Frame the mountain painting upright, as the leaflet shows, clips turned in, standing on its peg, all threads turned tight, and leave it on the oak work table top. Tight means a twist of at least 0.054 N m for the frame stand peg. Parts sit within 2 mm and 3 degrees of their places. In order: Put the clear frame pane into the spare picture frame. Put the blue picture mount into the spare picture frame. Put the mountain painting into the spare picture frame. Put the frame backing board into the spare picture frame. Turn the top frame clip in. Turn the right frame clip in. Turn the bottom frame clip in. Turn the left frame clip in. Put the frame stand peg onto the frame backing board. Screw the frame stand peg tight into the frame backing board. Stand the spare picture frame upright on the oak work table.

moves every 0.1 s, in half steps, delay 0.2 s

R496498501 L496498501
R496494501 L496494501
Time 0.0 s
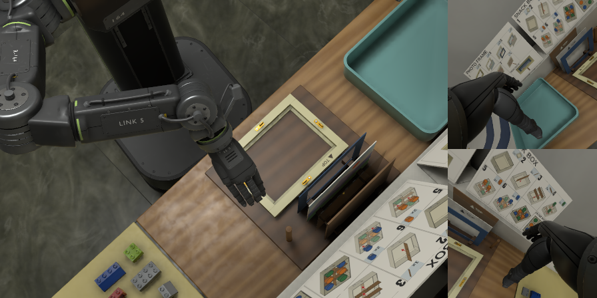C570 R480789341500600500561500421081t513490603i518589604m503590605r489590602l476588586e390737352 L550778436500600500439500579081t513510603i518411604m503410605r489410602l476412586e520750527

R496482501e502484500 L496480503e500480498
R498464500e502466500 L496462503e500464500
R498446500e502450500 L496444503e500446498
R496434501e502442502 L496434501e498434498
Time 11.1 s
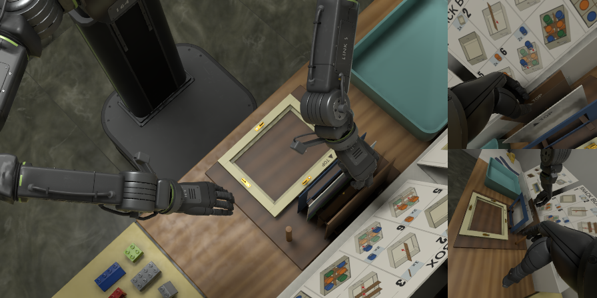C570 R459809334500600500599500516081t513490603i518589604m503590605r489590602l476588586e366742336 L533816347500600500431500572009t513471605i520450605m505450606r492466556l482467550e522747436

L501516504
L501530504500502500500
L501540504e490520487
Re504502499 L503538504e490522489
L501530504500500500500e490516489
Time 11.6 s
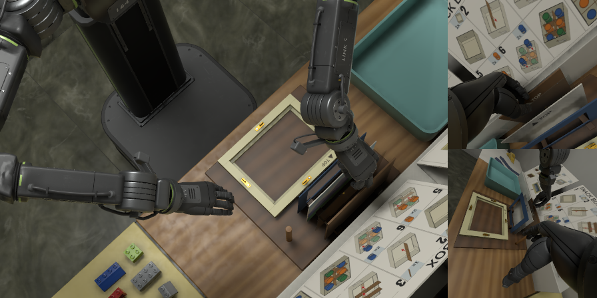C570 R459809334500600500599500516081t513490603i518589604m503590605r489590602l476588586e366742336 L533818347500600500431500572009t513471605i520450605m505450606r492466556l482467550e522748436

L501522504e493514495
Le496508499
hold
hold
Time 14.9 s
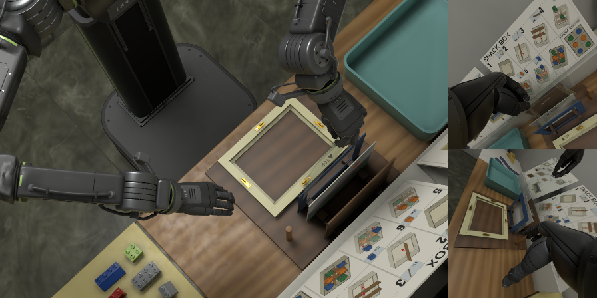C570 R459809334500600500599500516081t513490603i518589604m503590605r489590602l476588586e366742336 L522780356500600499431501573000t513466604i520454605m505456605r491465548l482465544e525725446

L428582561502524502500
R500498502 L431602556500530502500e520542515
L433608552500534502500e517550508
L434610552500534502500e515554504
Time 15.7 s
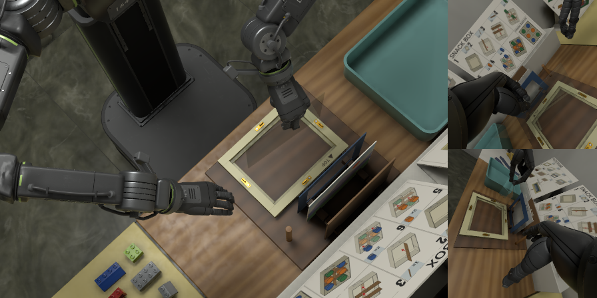C570 R459809334500600500599500516081t513490603i518589604m503590605r489590602l476588586e366742336 L499807375501600500455500589000t513466604i520454605m505456605r491465548l482465544e531733453

L482530517
hold
L497504506500502500500
L499500504
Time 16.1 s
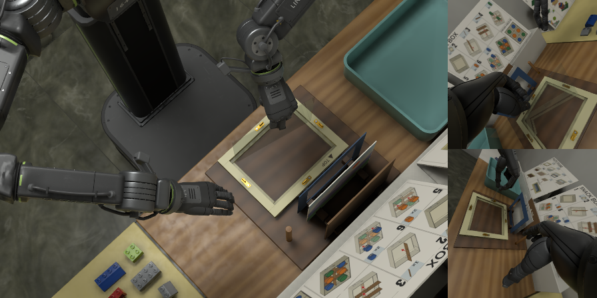C570 R459809334500600500599500516081t513490603i518589604m503590605r489590602l476588586e366742336 L494815379500600500463500593000t513466604i520454605m505456605r491465548l482465544e531739453

hold
hold
L498514502498504498500
L499528504494508497500t499493498m500503499
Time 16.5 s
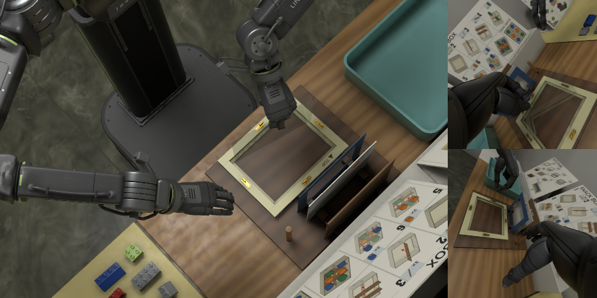C570 R459809334500600500599500516081t513490603i518589604m503590605r489590602l476588586e366742336 L494816379500600500463500593000t513466604i520454605m505456605r491465548l482465544e531740453

L497534505492506497500
L495530507494500497500
L493518511496488499500
L490508514498480498500
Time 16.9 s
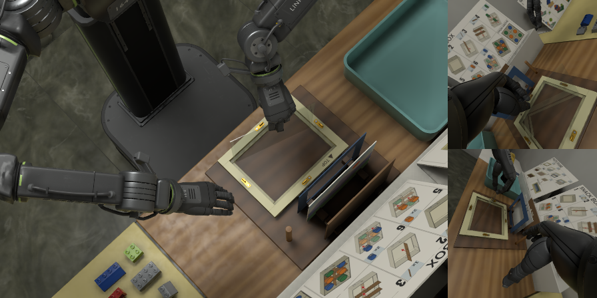C570 R459809333500600500599500516081t513490603i518589604m503590605r489590602l476588586e366742336 L493820379501600497466503594000t513466604i520454605m506456606r491465548l482465544e532743453

L488502516500472500500e491510481
L484500516502470502500
L482500519505470503500
L481498521507474505500
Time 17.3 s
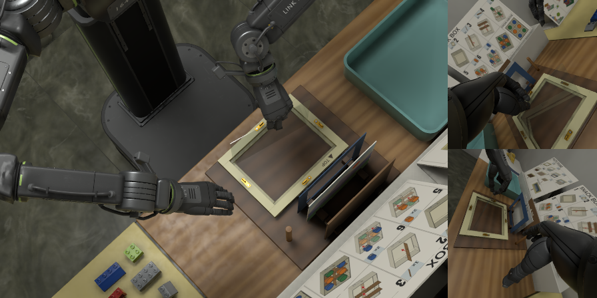C570 R459809334500600500599500516081t513490603i518589604m503590605r489590602l476588586e366742336 L492822381502600497456504589000t513466604i520454605m506456606r491465548l482465544e531747452

L477498525512480511500m499504498e491490481
Re504498499 L477498525516488514500e492472483
L479498525518494516500e492470487
Re504502499 L483498521519498518500
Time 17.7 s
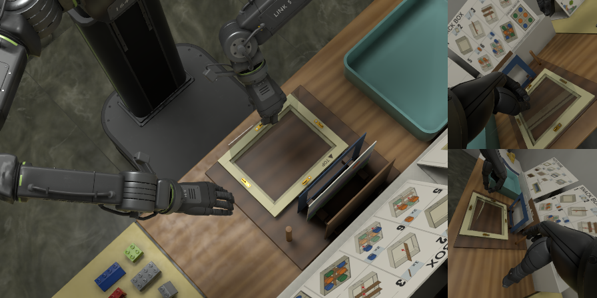C570 R459809333500600500599500516081t513490603i518589604m503590605r489590602l476588586e366742336 L489822384498600501443498582000t513466604i520454605m506456606r491465548l482465544e530748448

L488500516516498516500
L491502511514500514500
L500504502512500512500
L509506493512500511500
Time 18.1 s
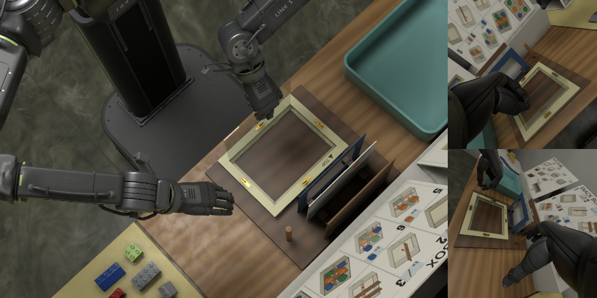C570 R459809334500600500599500516081t513490603i518589604m503590605r489590602l476588586e366742336 L485822387489599511442484580000t512466605i520454605m505456606r491465548l482465544e529744448

L522508481
L530506470505500503500
L535510465502500502500
L535512465
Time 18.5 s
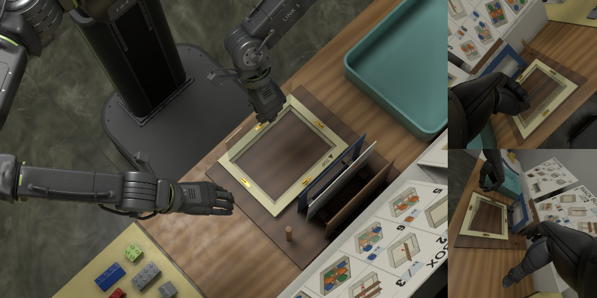C570 R459809334500600500599500516081t513490603i518589604m503590605r489590602l476588586e366742336 L487823386484597517443477579000t512467605i519455605m505457605r491465548l482465544e529744448

L529512474
L520508483
L511506492
hold
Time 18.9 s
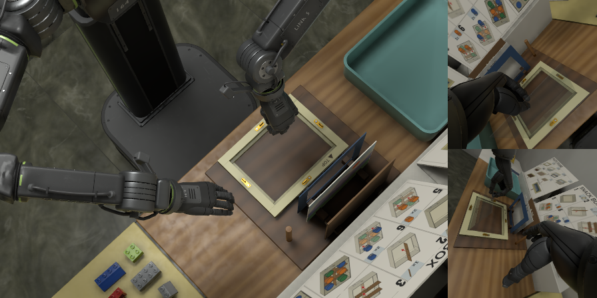C570 R459809333500600500599500516081t513490603i518589604m503590605r489590602l476588586e366742336 L493825380483597518444475579000t512466605i519455605m505457605r491465548l482465544e529745447

hold
hold
L508508497t500494498i500502499m500502499
L515514490t500498500i500501500m500501500
L520520487500498500500t500501500i500499500m500499500
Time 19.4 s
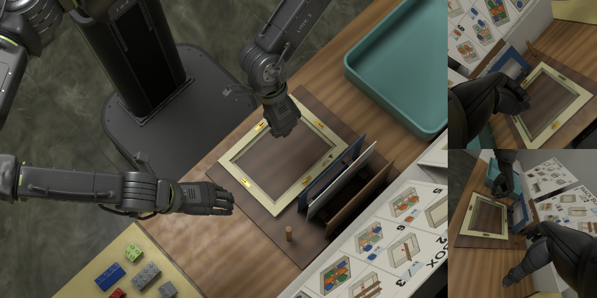C570 R459809334500600500599500516081t513490603i518589604m503590605r489590602l476588586e366742336 L494825379483597518444475579000t512466604i520454605m505456605r491465548l482465544e529746447

L522524487502496500500t500502500i500499500m500499500
L522528485502494500500t500502500i500498500m500498500
L522528485502492498500t500503500i500498500m500498500
L522530483500492498500t500506500i500494500m500493500r500500501l500500501
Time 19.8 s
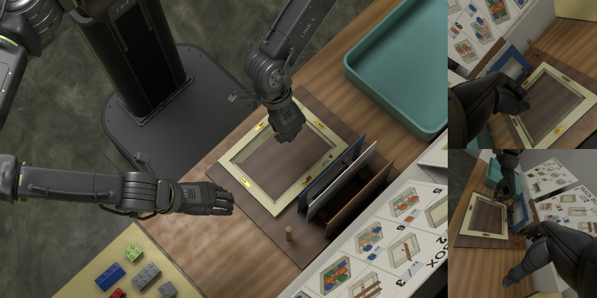C570 R459809333500600500599500516081t513490603i518589604m503590605r489590602l476588586e366742336 L497828377483597518443475578001t512467605i520453605m505455606r491465548l482465544e528748446

L522530485500492498500t500511500i500489500m500488499l500502502
L520532485500492498500t500515500i500484500m500484499r500501505l501502503
L520534487502492498500t500516500i500484500m500484500l501502503
L519536489502492498500i500489500m500489500
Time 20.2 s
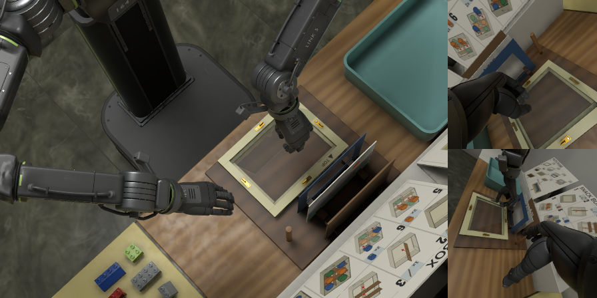C570 R459809333500600500599500516081t513490603i518589604m503590605r489590602l476588586e366742336 L500833373482597519439474575013t512473605i520447605m505448606r491465549l482466544e527751444

L517536490500492498500r500500502
L515538490500492500500i500498500r500500502l500500501e486522486
L515540490500492500500l500500501
L513542492r500500502l500500501
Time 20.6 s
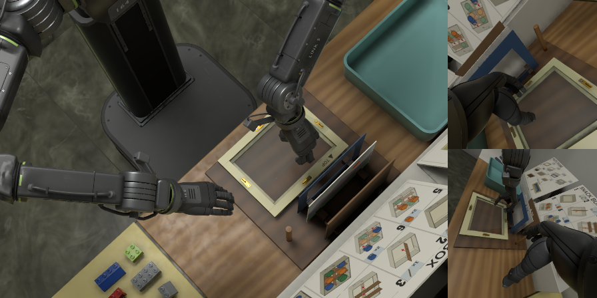C570 R459809333500600500599500516081t513490603i518589604m503590605r489590602l476588586e366742336 L504839371483597519436474572044t512488605i520431605m505433605r491466553l482468547e525756441

L511542494l500500501
L509540495l500500501
L509534493
L509526493l500499501
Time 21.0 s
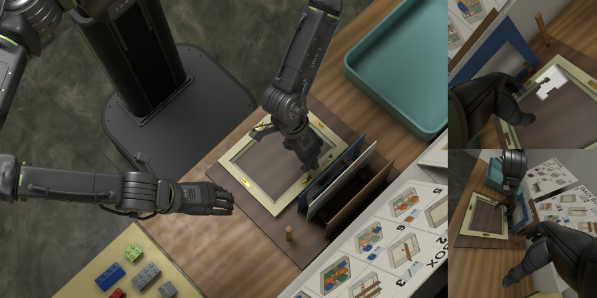C570 R459809333500600500599500516081t513490603i518589604m503590605r489590602l476588586e366741336 L506846369482596519433474570045t512489605i520430605m505432605r491466555l482468549e523760439

L509516491
L511508492
L511504492
L509500493i500501500
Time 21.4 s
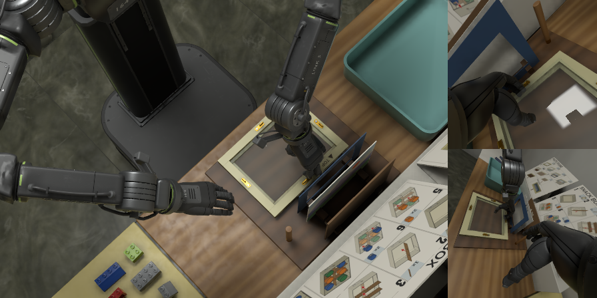C570 R459809333500600500599500516081t513490603i518589604m503590605r489590602l476588586e366741336 L507851367482596519433474570045t512489605i520430605m505432605r491466556l482467550e521764438

L507498493i500502500
L505494495
L504490497
L500478502
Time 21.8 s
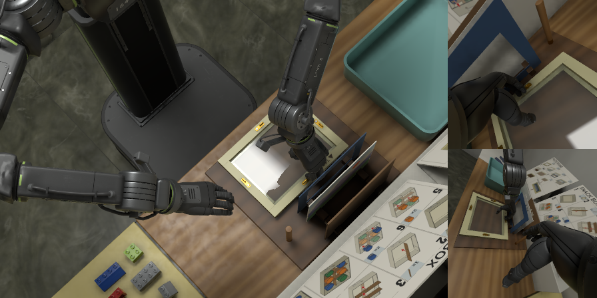C570 R459809334500600500599500516081t513490603i518589604m503590605r489590602l476588586e366741336 L509852366482597519433474570044t512489605i520433605m505432605r491466556l482467550e520764437

L497466506
L493462511e511470505
L492464513
L491472511
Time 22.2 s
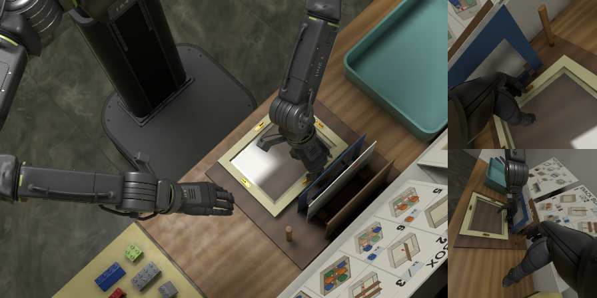C570 R459809333500600500599500516081t513490603i518589604m503590605r489590602l476588586e366741336 L509849365482597518433474570044t512489605i520433605m505432605r491466556l482467550e521763438

L493484509
hold
L499496504
hold
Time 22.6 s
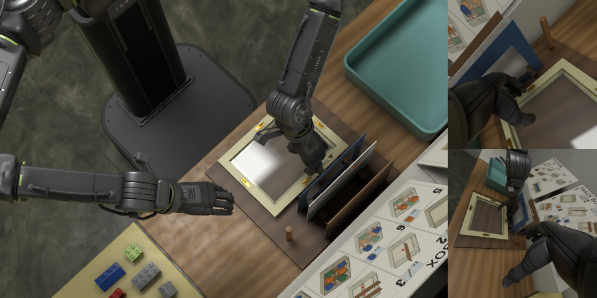C570 R459809333500600500599500516081t513490603i518589604m503590605r489590602l476588586e366741336 L508844367482597518433474570044t512489605i520433605m505432605r491466556l482467550e522759438

hold
hold
L503480504497500496500t500495500i500506500m500506500
L503456504495500495500t500489500i500511500m500511500
L507422505491500491500t500488500i500512500m500512500
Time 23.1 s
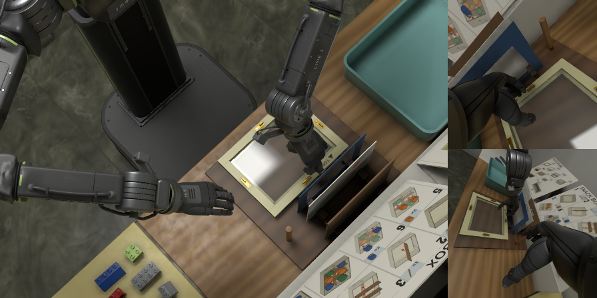C570 R459809333500600500599500516081t513490603i518589604m503590605r489590602l476588586e366741336 L508844367482597519433474570044t512489605i520433605m505432605r491466556l482467550e522758438

L509396505488500488500t500488500m500511500
L518386499484500484500t500496500i500505500m500505500e521430521
L531390490481500482500t500496500i500503500m500504500
L551412473481500480500t500497499i500503500
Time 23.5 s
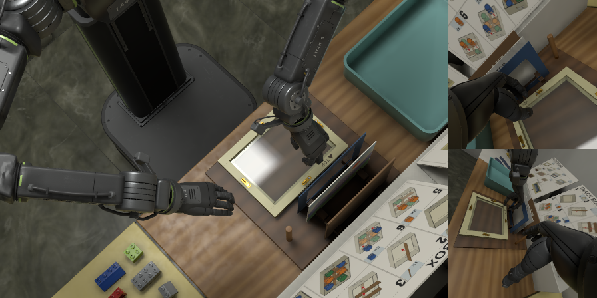C570 R459809333500600500599500516081t513490603i518589604m503590605r489590602l476588586e366741336 L509831367488598513432482571018t512476605i520445605m505446605r491466556l482467550e525752441

L563436459481500482500t501492498i499504499m500504499r500500497l501500498
L562466455486500488500t500499500i500501500m500501500r500501500l501500500
L551486463m500499500r500500501
L533498473r500500501
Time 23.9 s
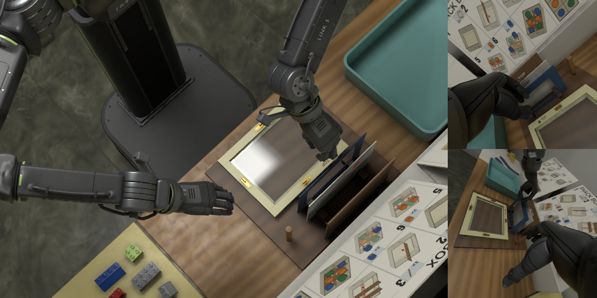C570 R459809334500600500599500516081t513490603i518589604m503590605r489590602l476588586e366741336 L518817361498600503431497572009t513471604i520449605m505449605r491466554l482467549e527744444

L520502485498500498500i500499500m500499500
L509500493
hold
hold
